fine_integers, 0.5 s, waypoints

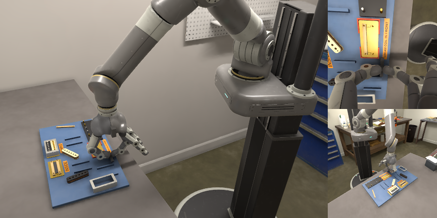R 570 152 904, 0 0 -100, -96 -29 0, 2, tips 0 -14 158, 30 115 165, 0 11 160, -30 115 165. Base. Camera 514 966 1566, -13 -85 -51, -99 12 4
56968,15187,90401,25235,-18708,-29,172,0,-1436,15826,3034,11477,16462,0,1066,16039,-3034,11482,16512,0,0,0

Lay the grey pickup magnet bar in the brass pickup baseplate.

58503,13558,92890,25429,-18746,-10,0,0,-1106,15615,3034,10059,17311,0,471,15746,-3034,10329,17249,9,0,-1
